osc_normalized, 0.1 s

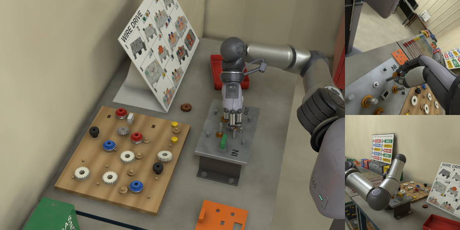R 251 -274 148, -6 5 -100, 27 96 3, 7, tips 12 29 104, 20 49 106, 5 49 104, -8 36 47. Base. Camera 575 604 1075, -12 -71 -70, -99 16 1

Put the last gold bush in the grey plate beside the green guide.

[-0.002, 0.002, -0.010, 0.000, 0.000, 0.000, 1.00, 0.000, 0.000, 0.000, 0.000, 0.000, 0.000, 0.000, 0.000, 0.000, 0.000, 0.000, 0.000, 0.000, 0.000, 0.000]
